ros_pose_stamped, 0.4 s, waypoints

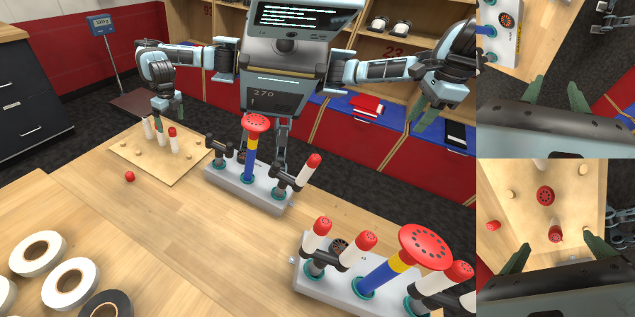R 395 -404 165, 0 0 -100, -92 39 0, 104. L 530 360 392, 0 0 -100, -99 12 0, 49. Base. Camera 1097 -60 705, -72 -6 -70, -15 99 7
right_pose: {position: {x: 0.3952, y: -0.4038, z: 0.1650}, orientation: {x: -0.553, y: 0.833, z: 0.000, w: 0.003}}
right_gripper: {position: 0.1038}
left_pose: {position: {x: 0.5304, y: 0.3598, z: 0.3921}, orientation: {x: 0.664, y: -0.748, z: 0.002, w: 0.000}}
left_gripper: {position: 0.0494}
base: {forward: 0.0000, left: 0.0000, turn_left: 0.000}

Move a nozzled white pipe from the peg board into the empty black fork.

right_pose: {position: {x: 0.3961, y: -0.4031, z: 0.1515}, orientation: {x: -0.555, y: 0.832, z: -0.002, w: -0.002}}
right_gripper: {position: 0.0638}
left_pose: {position: {x: 0.5305, y: 0.3599, z: 0.3919}, orientation: {x: 0.664, y: -0.748, z: 0.002, w: 0.000}}
base: {forward: 0.0000, left: 0.0001, turn_left: 0.000}
